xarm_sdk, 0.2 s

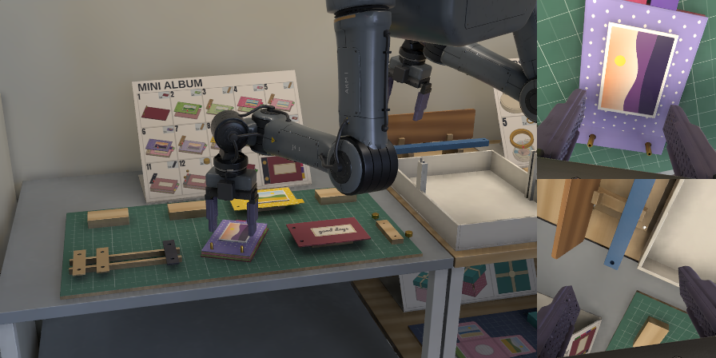R 278 -262 192, 18 0 -98, -98 0 -18, 94. L 297 299 53, 0 0 -100, -86 -51 0, 74. Base. Camera -705 1205 702, 65 -66 -37, -71 -70 -1
right.set_servo_cartesian([277.8, -262.5, 192.5, -169.8, 0.2, -90.1])
right.set_gripper_position(850)
left.set_servo_cartesian([296.8, 299.4, 53.1, -179.8, 0.0, -59.3])
left.set_gripper_position(670)
base.move(0.0, 0.0, 0.0)

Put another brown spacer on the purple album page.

right.set_servo_cartesian([277.9, -262.3, 192.5, -169.8, 0.2, -90.1])
left.set_servo_cartesian([306.8, 319.2, 65.0, -179.8, 0.1, -56.9])
left.set_gripper_position(317)
base.move(-0.1, 0.0, 0.0)
